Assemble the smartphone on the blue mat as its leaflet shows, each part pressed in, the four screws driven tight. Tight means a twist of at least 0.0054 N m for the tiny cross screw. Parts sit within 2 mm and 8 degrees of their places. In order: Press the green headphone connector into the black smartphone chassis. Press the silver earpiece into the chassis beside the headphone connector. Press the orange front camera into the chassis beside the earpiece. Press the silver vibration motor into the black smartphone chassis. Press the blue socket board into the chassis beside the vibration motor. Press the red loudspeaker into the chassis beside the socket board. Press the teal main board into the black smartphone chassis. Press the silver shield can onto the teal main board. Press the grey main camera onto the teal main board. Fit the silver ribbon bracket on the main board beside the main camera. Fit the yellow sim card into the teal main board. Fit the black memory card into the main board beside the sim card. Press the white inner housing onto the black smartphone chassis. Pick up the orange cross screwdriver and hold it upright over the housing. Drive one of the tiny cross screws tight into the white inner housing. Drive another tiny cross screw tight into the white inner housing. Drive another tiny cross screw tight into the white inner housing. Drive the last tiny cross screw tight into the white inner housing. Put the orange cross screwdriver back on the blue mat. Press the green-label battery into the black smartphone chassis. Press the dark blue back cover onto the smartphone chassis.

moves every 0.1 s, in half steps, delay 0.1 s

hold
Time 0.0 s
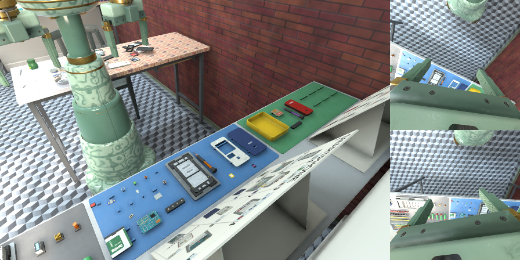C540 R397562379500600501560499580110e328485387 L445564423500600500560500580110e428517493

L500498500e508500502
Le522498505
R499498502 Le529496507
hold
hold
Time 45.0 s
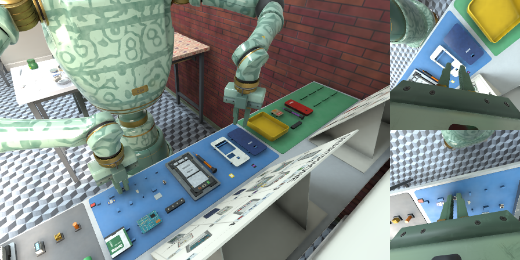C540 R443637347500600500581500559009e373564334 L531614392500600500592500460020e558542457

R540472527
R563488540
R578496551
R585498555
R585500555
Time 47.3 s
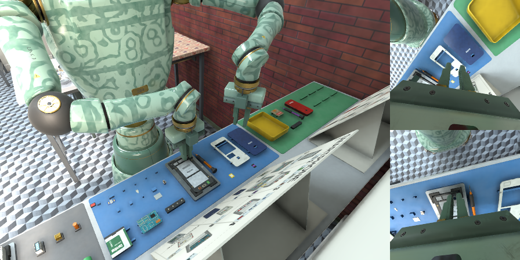C540 R487634376500600500581500559009e422569347 L531614392500600500592500460020e558542457

R500502500
R500502500
hold
hold
R498500499
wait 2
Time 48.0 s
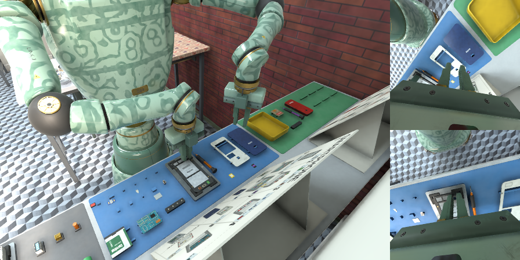C540 R487635376500600500581500559009e421569347 L531614392500600500592500460020e558542457

hold
R499500502
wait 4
R501500502500500500505
hold
hold
hold
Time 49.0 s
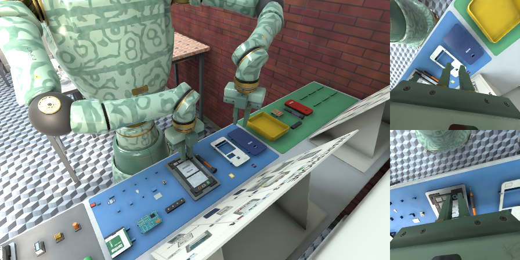C540 R487635376500600500581500559014e422569347 L531614392500600500592500460020e558542457

R500498500
R500494500
R499492498500500500486
R499496491
R499500491
R499504496
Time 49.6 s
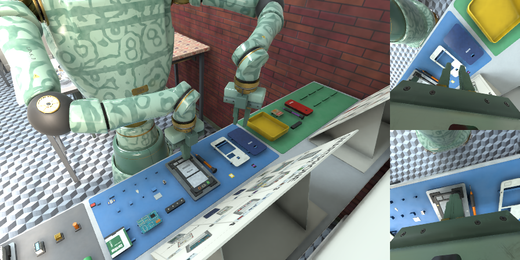C540 R487634375500600500581500559000e421569347 L531614392500600500592500460020e558542457

R498506499
R500506500
R500504500
R500502500
hold
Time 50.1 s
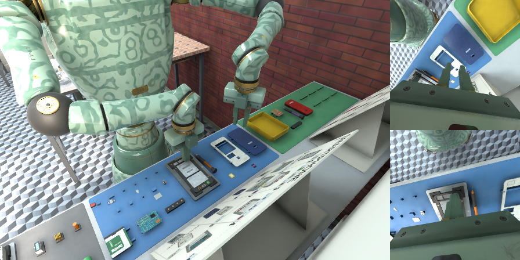C540 R487635375500600500581500559000e421569347 L530614392500600500592500460020e558542457

hold
R491486495500500500528
R481474486
R459478471
R436492455500502500500
R423498445
